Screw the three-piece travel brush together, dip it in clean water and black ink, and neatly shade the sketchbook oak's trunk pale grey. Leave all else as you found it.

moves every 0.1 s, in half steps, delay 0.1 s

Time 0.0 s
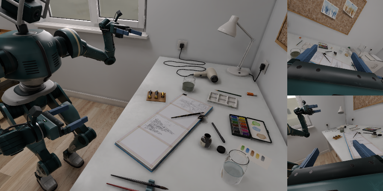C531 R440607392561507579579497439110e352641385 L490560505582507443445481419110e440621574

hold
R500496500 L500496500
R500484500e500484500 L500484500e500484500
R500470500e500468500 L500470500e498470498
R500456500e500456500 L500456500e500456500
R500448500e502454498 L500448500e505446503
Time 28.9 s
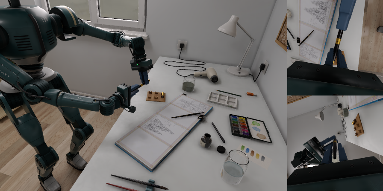C531 R496617459558501581516598488019e390601420 L506619472522596484422528556012e463580548

R503500504428500400500
R502500502428500402500e506494511
R502500502428500402500
R503500506430500400500
R503502504428500400500 L500500500
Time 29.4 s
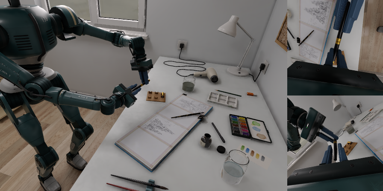C531 R496617460558500581578526444019e391600422 L506619472522596484422528556012e463580548

R503500504428500400500
R502500502428500402500
R503498504428500402500
R503500504428500400500
R501502504433498407500
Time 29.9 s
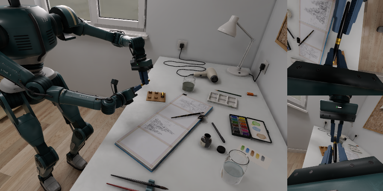C531 R497617461559501581554425461019e392599423 L506618472522596484422528556012e463580548

R500500502456500440500
hold
R500500500497500496500
hold
hold
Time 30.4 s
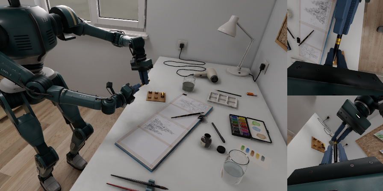C531 R497617461558501581532408478019e392598423 L506618472522596484422528556012e463580548

R500500500500500500481
hold
hold
hold
R500500500505500507500
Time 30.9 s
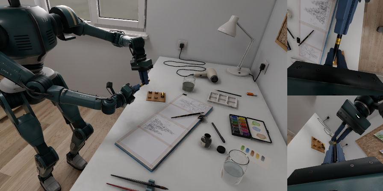C531 R497617461558500581532408478011e392598423 L506619472522596484422528557012e463580548

R500500500528500538500
R500500500552500571500
R500500500565500589500
R500500500567500593500
R500500500567500593500
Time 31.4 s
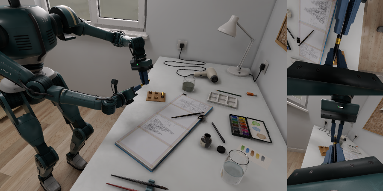C531 R497617461558500581574458447011e392598422 L506619472522596484422527557012e463580548

R500500500567500593500
R500500500567500593500
R500500502567500593500
R500500502567500593500
R500500500567500593500
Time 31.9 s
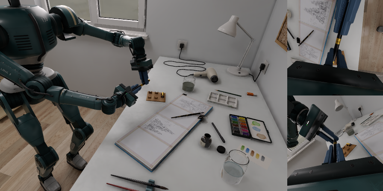C531 R497617461558500581567556452011e392598421 L506619472522596484422527557012e463580548

R500500500567498593500
R500500502568498595500
R500500502568500595500
R498500502567500593500
R498500502567500593500
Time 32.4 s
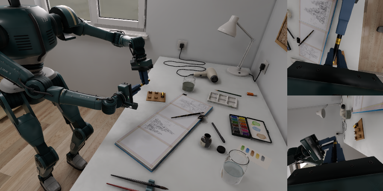C531 R497617461558500581494600504011e393597420 L506618472522596484422527557012e463580548

R500500502567500593500
R500500502567500593500
R500500500567498593500
R500500500567498593500
R500500502568500595500
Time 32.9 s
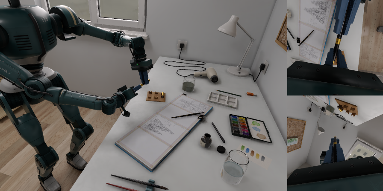C531 R497617461558500581427545552011e393597419 L506618472522596484422527557012e463580548

R498500502568500595500e496506503
R498500500567500593500
R500500502567500593500
R500500500567500593500
R500500500567498593500
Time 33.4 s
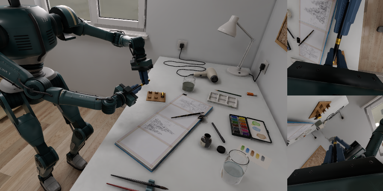C531 R497617461559501581432446550011e392597419 L506618472522596484422527557012e463580548

R500500500569500592500
R500500502568500595500
R498500502562500587500
R500498500541500556500
hold
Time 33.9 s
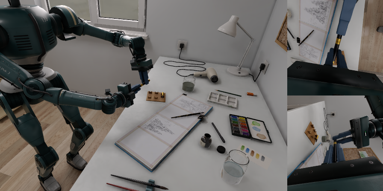C531 R497617461559501581493400506011e392597418 L506619472522596484422527557012e463580548

hold
hold
R500500502471500460510
R500500502443500420509
R500500500430500402500
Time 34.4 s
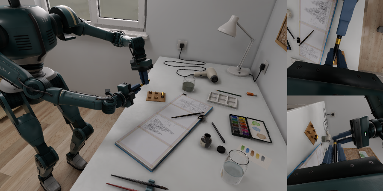C531 R497617462558500581468408523020e393597418 L506618472522596484422528556012e463580548

R500500498428500402500
R500500500428500402500
R500500500428500402500
R500500500428500402500
R500500500428500400500
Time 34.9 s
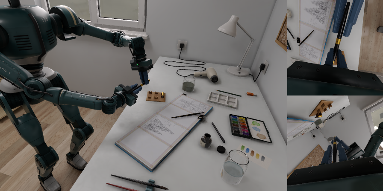C531 R497617462558501581419493558020e392597419 L506618472522596484422528556012e463580548

R500500500428500400500
R500500500430500402500
R500500500430500402500
R500500500428500402500
R500500500428500400500
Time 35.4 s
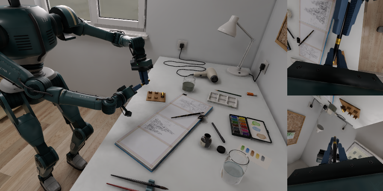C531 R497617462558501581458586529020e393597420 L506619472522596484422528556012e463580548

R500500498428500400500e500504510
R500500500430500402500
R500502502430500402500
R502502500428500400500
R500500500428500400500
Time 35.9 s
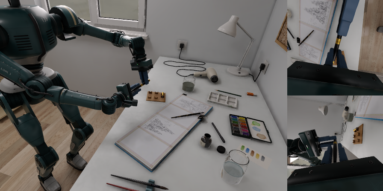C531 R497617462558500582544584469020e393597421 L506618472522596484422528556012e463580548

R500500500430500402500
R500500498430500402500
R500500500430500400500
R500500500428500400500
R500500500428500402500
